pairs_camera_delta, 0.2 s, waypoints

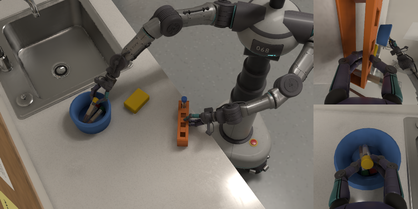R -223 -16 1519, -53 80 28, -71 -60 37, 11, tips 0 -10 95, 8 13 96, -8 12 96. L 113 61 1525, -91 16 39, -42 -49 -77, 5, tips 0 10 95, 8 -6 96, -8 -6 96. Camera 1387, -1 -51 -86

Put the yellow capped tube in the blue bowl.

R: position x=+0 y=+3 z=+4 rotation rx=-0.1 ry=+0.0 rz=+0.0 grip=-11 thumb thumb_x=+0 thumb_y=+24 thumb_z=-14 index index_x=+0 index_y=-20 index_z=-10 middle middle_x=+0 middle_y=-21 middle_z=-10 | L: position x=+0 y=+0 z=+1 rotation rx=+0.0 ry=+0.1 rz=-0.1 grip=-5 thumb thumb_x=+0 thumb_y=-24 thumb_z=-16 index index_x=+0 index_y=+21 index_z=-14 middle middle_x=+0 middle_y=+21 middle_z=-14
